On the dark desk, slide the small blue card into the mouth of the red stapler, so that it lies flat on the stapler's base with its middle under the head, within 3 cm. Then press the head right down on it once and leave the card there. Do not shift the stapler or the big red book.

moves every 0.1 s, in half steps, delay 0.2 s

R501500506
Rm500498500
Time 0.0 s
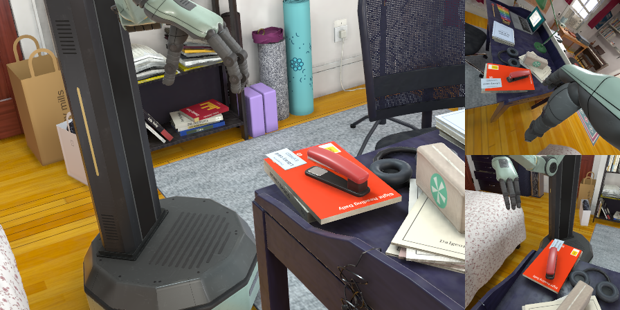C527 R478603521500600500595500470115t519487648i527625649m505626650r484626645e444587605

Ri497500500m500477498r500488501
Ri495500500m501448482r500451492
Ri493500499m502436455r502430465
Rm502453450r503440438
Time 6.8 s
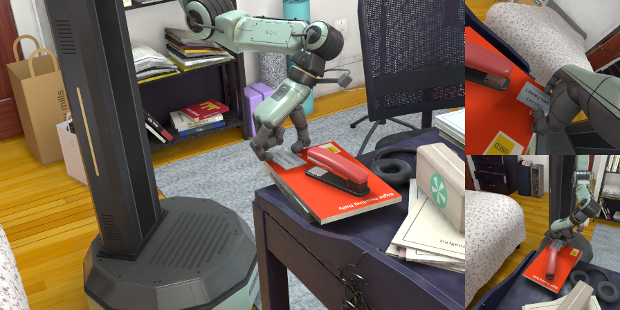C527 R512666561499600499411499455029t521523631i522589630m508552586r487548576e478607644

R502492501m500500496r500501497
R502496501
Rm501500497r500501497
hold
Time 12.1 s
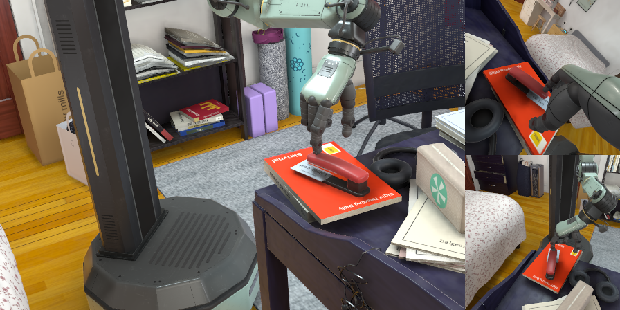C527 R537651546499600498431498428052t520507649i518604649m508552589r487549580e494591634

R501536503
Ri504500502
hold
Ri504499502
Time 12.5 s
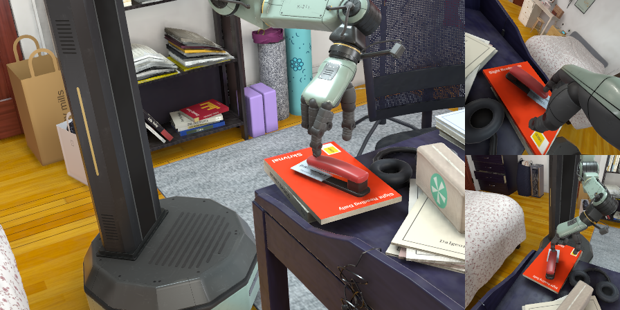C527 R538652546498600496431496428053t520507649i518605649m508552589r487549580e494591634

R501536496i503498501
R502534494
R502526494i502497500
R502514494
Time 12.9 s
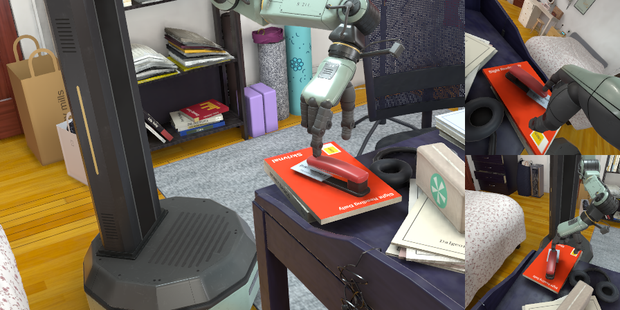C527 R537652547498600495431495428053t519507649i520606651m508552589r487549580e495589633

R502498494i501496500
R499482497
R499470502i500497500
R497458508t500498500i499500500
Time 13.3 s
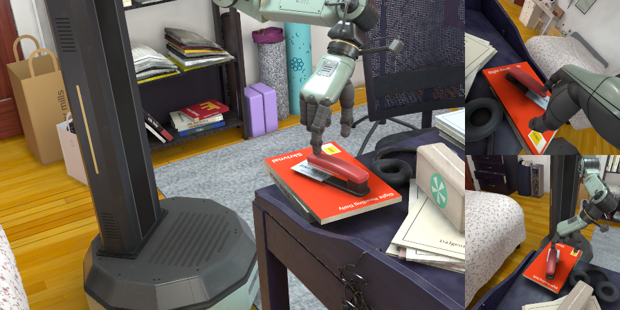C527 R537650546499600497431497428053t519507649i521605650m508552589r487549580e495588631

R494440515t500495500i498506500
R491428528t500491500i498511500
R487422537t500491500i499511500
R485432536
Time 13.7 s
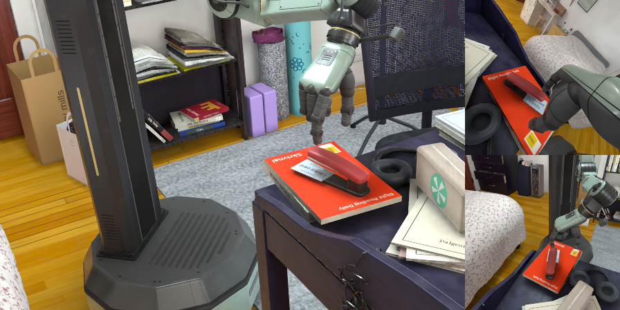C527 R537642544500600500431500427054t519506649i521605650m508552589r487549580e493592634

R488452521
R490470510
R493484507503500502500
R495492507
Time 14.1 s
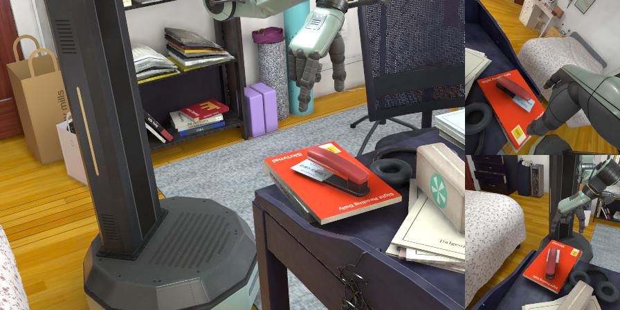C527 R533627551501600499431499427069t519497649i520616650m508552589r487549580e491595636

R499494509
hold
hold
hold
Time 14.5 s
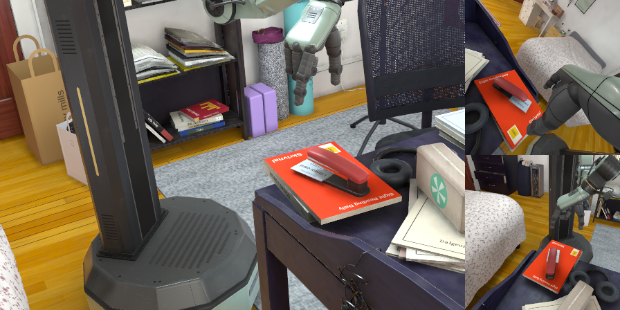C527 R532624552500600500431500427069t519496649i520616650m508552589r487549580e491596637

hold
hold
R501502503
R501502503
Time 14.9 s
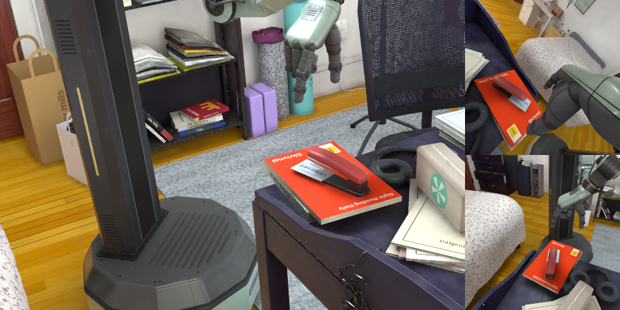C527 R532624552500600500431500427069t519496649i520616650m508552589r487549580e491596637

hold
hold
hold
hold
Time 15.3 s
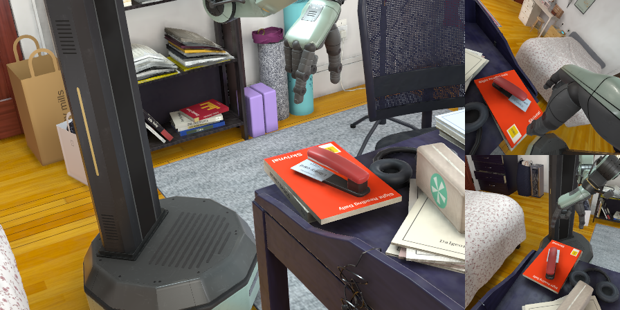C527 R532624552500600500431500427069t519496649i520616650m508552589r487549580e491595637

hold
hold
hold
hold
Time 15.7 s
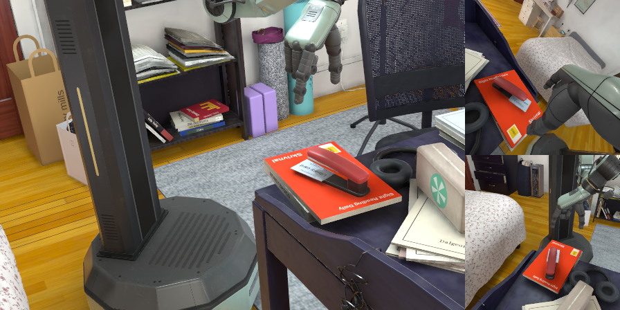C527 R532624552500600500431500427069t519496649i520616650m508552589r487549580e491595637

hold
hold
hold
hold
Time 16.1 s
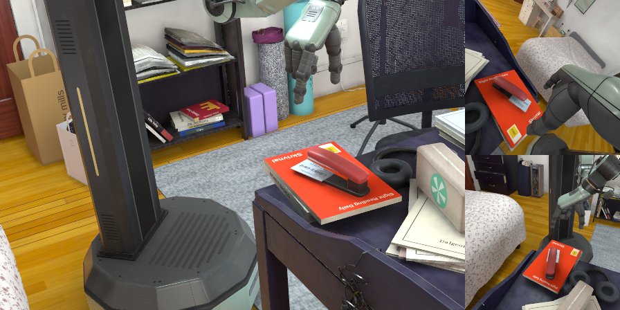C527 R532624552500600500431500427069t519496649i520616650m508552589r487549580e491595637

hold
hold
hold
hold
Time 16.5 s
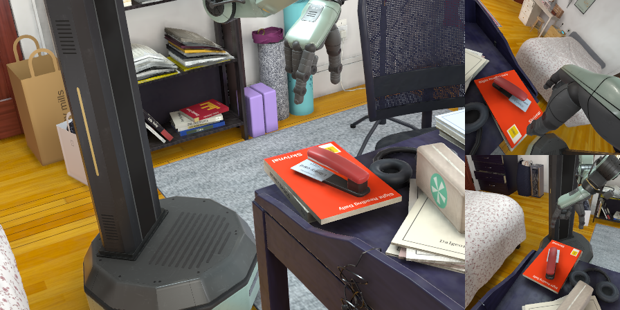C527 R532624552500600500431500427069t519496649i520616650m508552589r487549580e491595637

done
